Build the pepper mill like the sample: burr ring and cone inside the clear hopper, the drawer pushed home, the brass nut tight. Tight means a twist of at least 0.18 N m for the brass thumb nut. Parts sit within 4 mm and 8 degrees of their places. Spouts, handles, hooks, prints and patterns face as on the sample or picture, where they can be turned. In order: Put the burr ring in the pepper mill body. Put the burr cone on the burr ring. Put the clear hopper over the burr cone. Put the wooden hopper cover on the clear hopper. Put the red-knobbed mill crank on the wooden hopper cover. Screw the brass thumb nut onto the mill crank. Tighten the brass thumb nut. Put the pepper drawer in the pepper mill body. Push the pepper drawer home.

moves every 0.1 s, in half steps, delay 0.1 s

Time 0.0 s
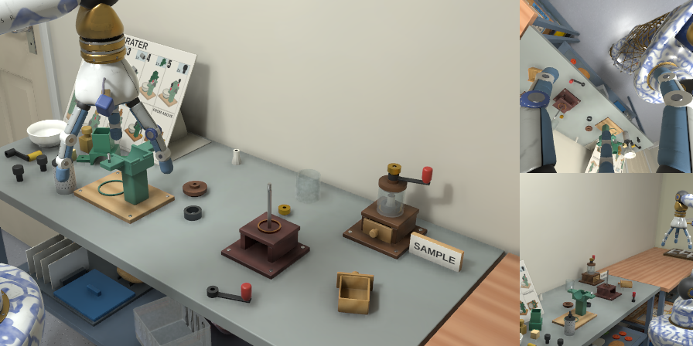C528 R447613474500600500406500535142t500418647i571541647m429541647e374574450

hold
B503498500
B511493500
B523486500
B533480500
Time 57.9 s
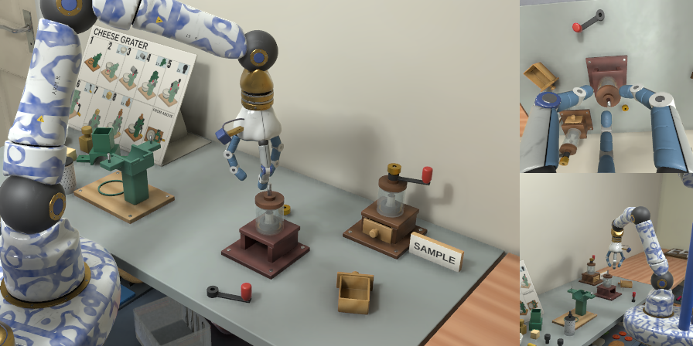C528 R497660545500600501472499596042t500471646i525514645m475515645e421574535

R437540417497504501500t500506498i491495497m509495497
R441556421499504502500t500502499i498499499m502499499
R449572432499504502500t500506498i493496498m506496498
R460584446t500498501i504502502m496502502e504500509
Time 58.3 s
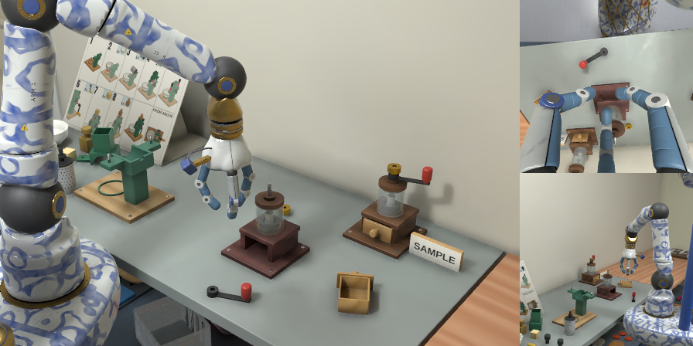C528 R484669527500600501475499597032t500474645i520512645m480512645e413568516

R473586464498502499500e521510555
R485580477e537518574
R493564487498502499500
R498546495i501501500
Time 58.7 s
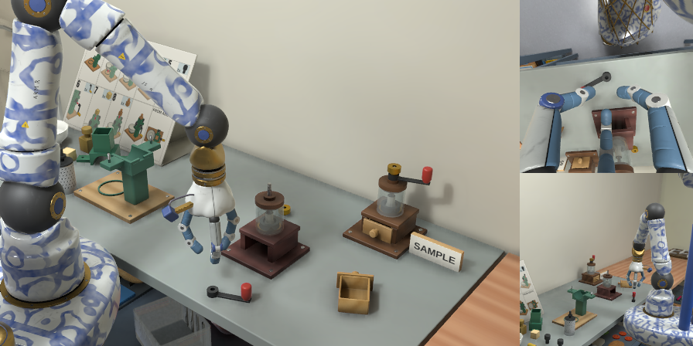C528 R477687519500600501476499597038t500473646i523513646m477513646e417570524

R499522497
R500506500
R500500500500500500500
hold
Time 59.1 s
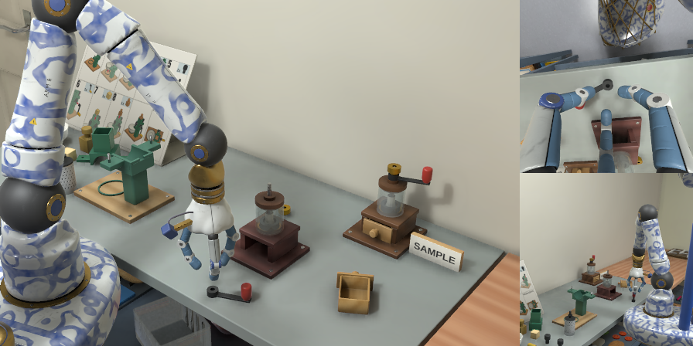C528 R477693518500600501477499597039t500473646i524514646m476514646e421572529

hold
hold
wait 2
R500516500
R499534502
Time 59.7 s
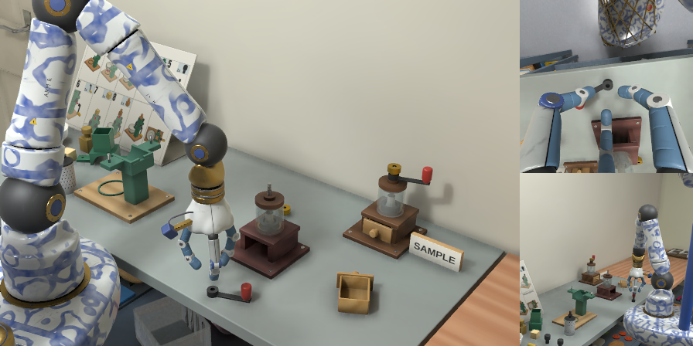C528 R477693518500600501477499597039t500473646i524514646m476514646e422572529

R500548504
R500552504502502501500t500502500i498499500m502499500
R499546502t500504500i496498500m504498500
R498536499i496498500m504498500
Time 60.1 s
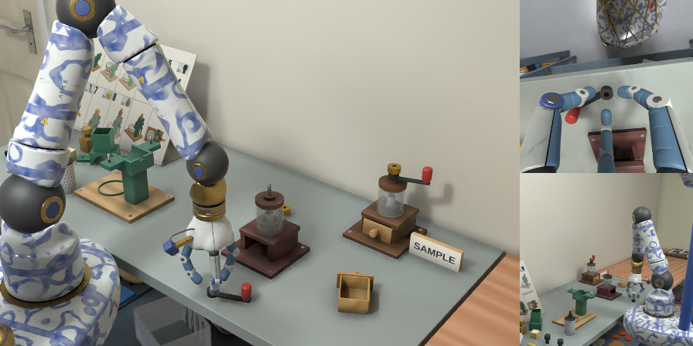C528 R477702519499600501477499597038t500473646i524514646m476514647e429576534

R498518499t500504500i496498500m504498500
Rt500504500i496498500m504498500
Rt500504500i496498500m504498500
Rt500504500i496497500m504498500
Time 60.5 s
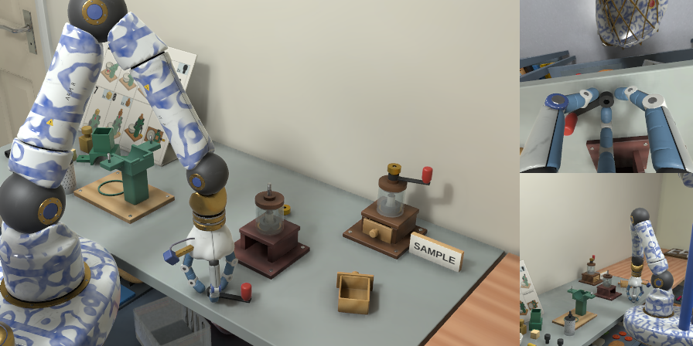C528 R477707519499600502478498597026t500479646i519511647m482511647e434578535

R500500500t500504500i496497500m504497500
Rt500504500i496497500m504497500e498502508
Rt500500501i499500500m501500500
Rt500505498i492496496m508496496
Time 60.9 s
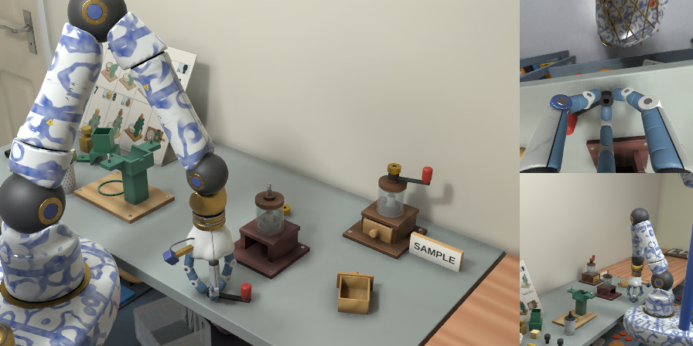C528 R477707519499600502478498598019t500483647i515509647m485509647e433578535

Rt500511494i485492491m515491491
Rt500516491i480489487m520488487
R500496500i481489488m519489488
R500482500t500514493i482489489
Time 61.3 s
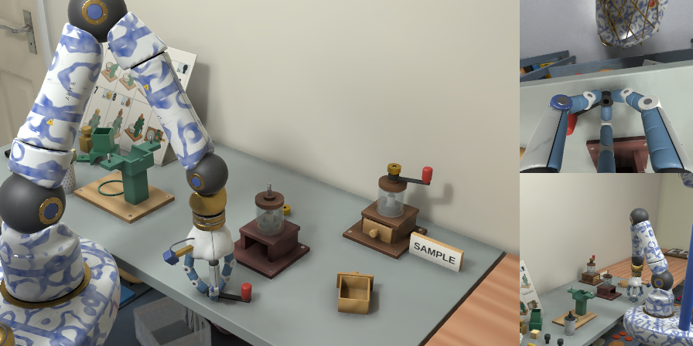C528 R477707519499600502478498597016t500484646i513508645m486508646e433578536

R501462503
R506438510
R513420520
R522410531
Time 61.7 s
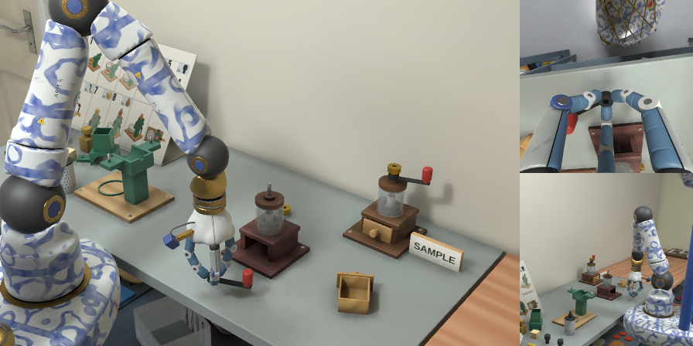C528 R477697521499600502478498597016t500484646i513508645m486508646e427575533

R530408542
R539412555
R546420564500502500500
R550430570e503510535
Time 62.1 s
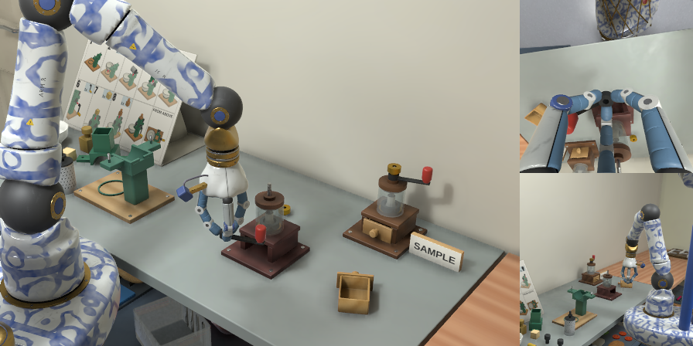C528 R484678530499600501478499598016t500484646i513508645m486508646e417571527

R553436573e512516548
R556444580e521522555
R557456578e529528557
R552472571
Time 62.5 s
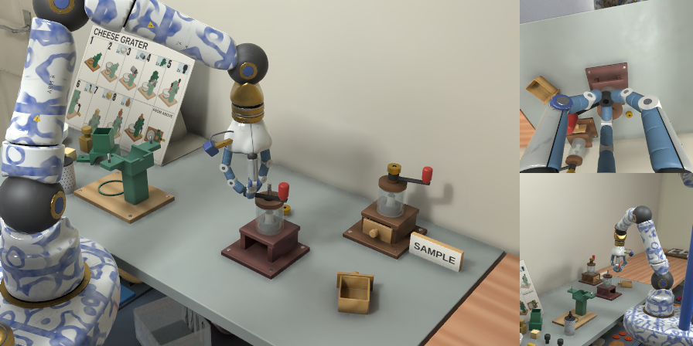C528 R496664545499600501479499598016t500484646i513508645m486508646e419574536

R544486560i483489490
R529502539
R514514521
R505512507
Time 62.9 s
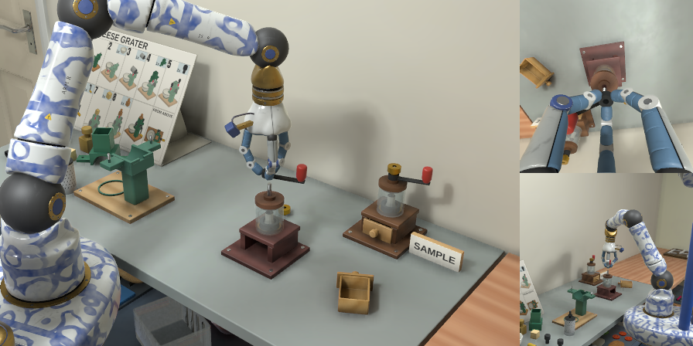C528 R504662556499600501479499598016t500484646i514508645m486508646e426580546

hold
R500500500501500498500m518488488
hold
hold
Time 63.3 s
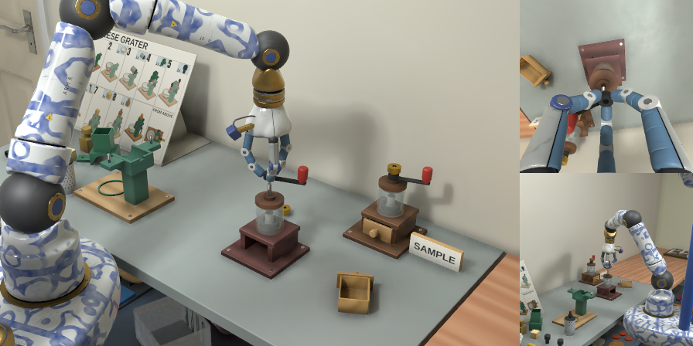C528 R504663557500600501479499598016t500484646i514508645m486508646e427580546

hold
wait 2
R500498496
R502498492499502497500
R502500492500502496500
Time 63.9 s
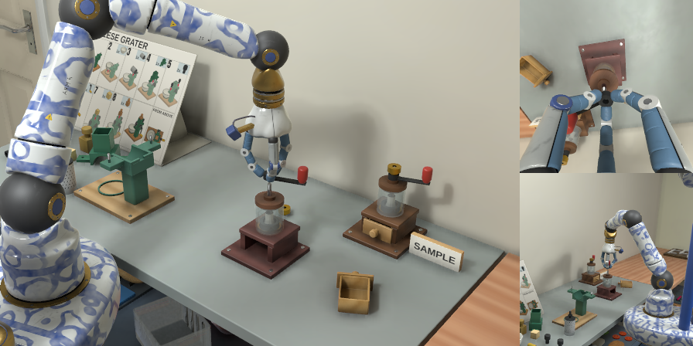C528 R504663556500600501479499598016t500484646i514508645m486508646e427580546

R500506496
R499510497
R501510498
R500510500t500515492i484489490
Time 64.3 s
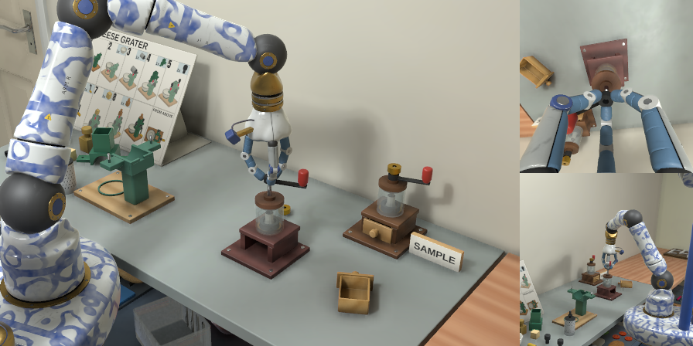C528 R504665555502600501480499598016t500484646i514508645m486508646e426580546

R500510500
R500510500
R500510500
R500512500
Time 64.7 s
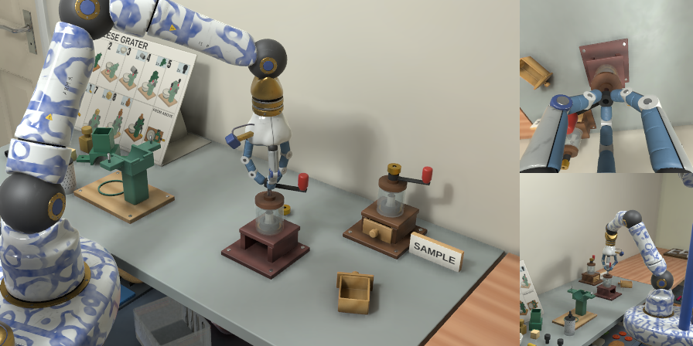C528 R504667555501600501480499598016t500484646i514508645m486508646e427580546

R501512498
R501510498
R500510500
R500510500
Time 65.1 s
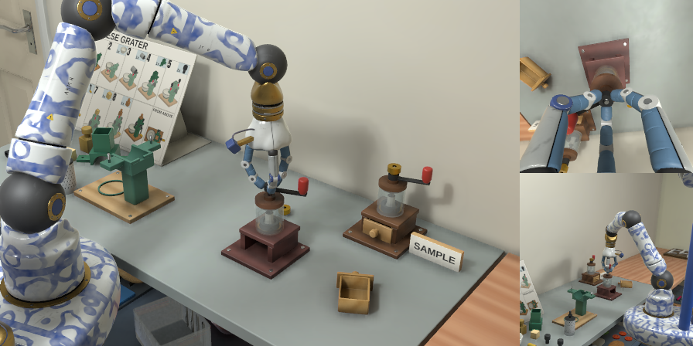C528 R505670555501600501480499598016t500484646i514508645m486508646e427581547

R501510498
R499510497
R499510497
R501510498m517487489e500506509
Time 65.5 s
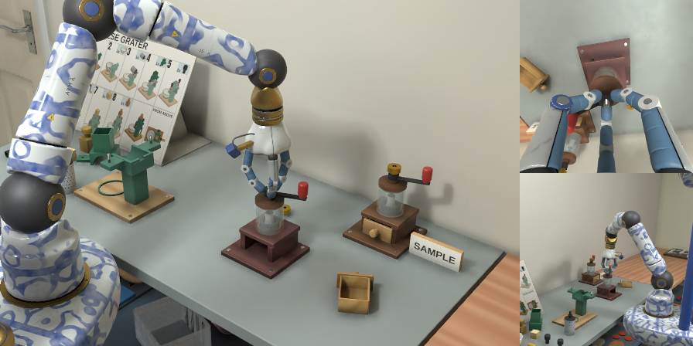C528 R504672555502600502480499598016t500484646i514508645m486508646e428581547

hold
R500498500
hold
hold
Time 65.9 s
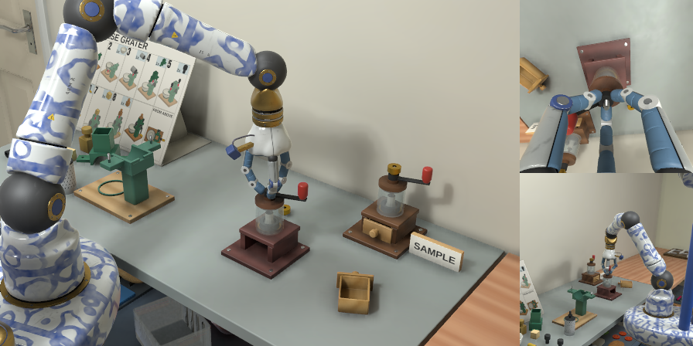C528 R505673555502600501480499598016t500484645i514508645m486508646e428582548

hold
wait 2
R501500498t500511495i488492494m514490492
R501500498500498500500t500504498i496497498m505497497
Rt500499500i501500500m499500500
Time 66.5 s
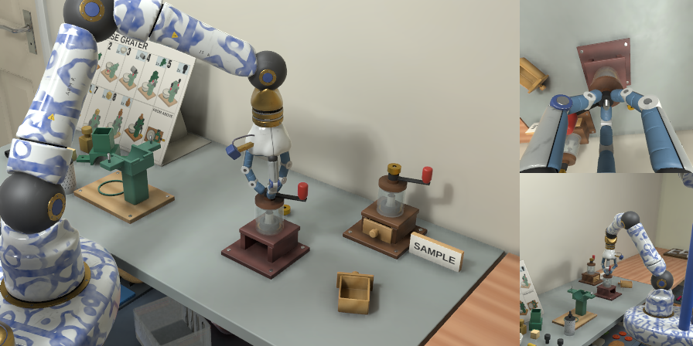C528 R505673555502600501480499598016t500484646i514508646m486508646e428582548

Rt500499500i501500500m499500500
Rt500498500i501500500m499500500
R500498500t500498500i501501500m498500500
Rt500494500i505503500m494503500
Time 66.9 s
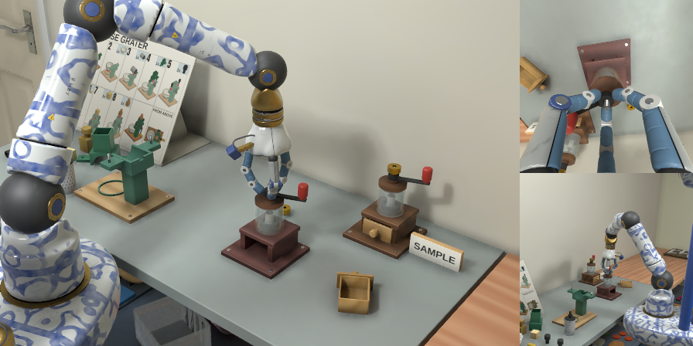C528 R505673555501600501479499598020t500482646i516509646m484509646e428582548

Ri506504500m494503500
Rt500495501
R500498500
R498484499t500493500i505503500m495503500
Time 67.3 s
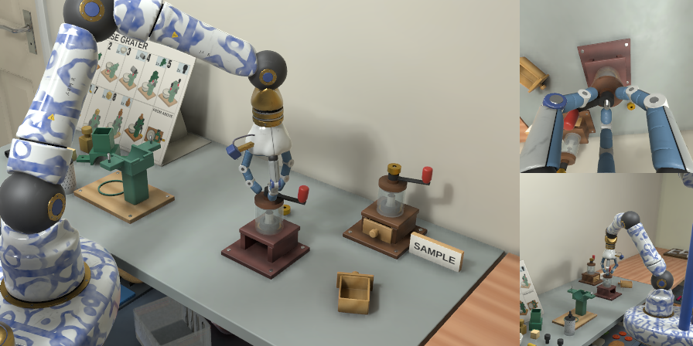C528 R505672555502600501479499598031t500477646i521512646m479512646e428582548

R500466500t500494500
R501450503500496500500
R503444508500494500500
R504454522500488500500
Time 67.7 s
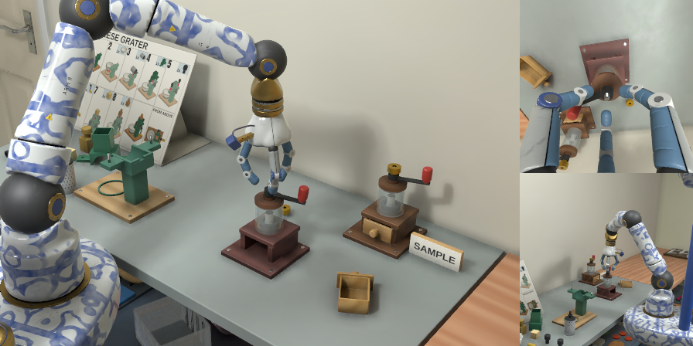C528 R505666555502600501478499598044t500470646i526515646m474515647e426580546

R509472540499484502500
R514498561499476502500
R518522576500470500500
R520544581500462500500
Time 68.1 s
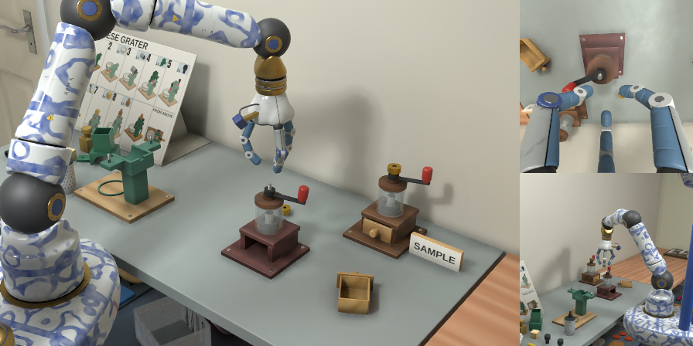C528 R507659563501600501466499594045t500469647i526515646m474515647e428581547

R519556579500458500500
R518566576502456501500
R514574570502456501500e531548540
R515582559502458501500e530552538
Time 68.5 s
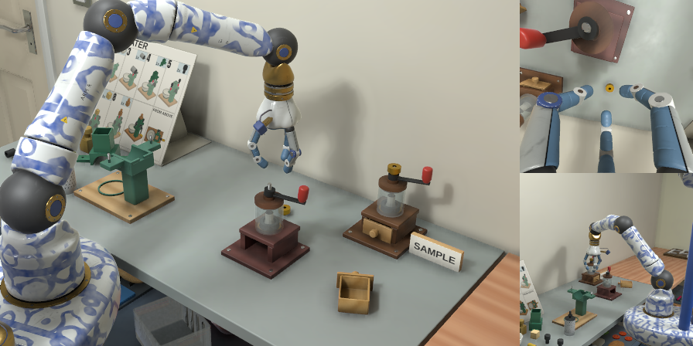C528 R510670580500600501440499580045t500469647i526515646m474515647e435590556

R512586551502462501500
R508580533501468498500
R505570521501476498500
R502554510503486499500
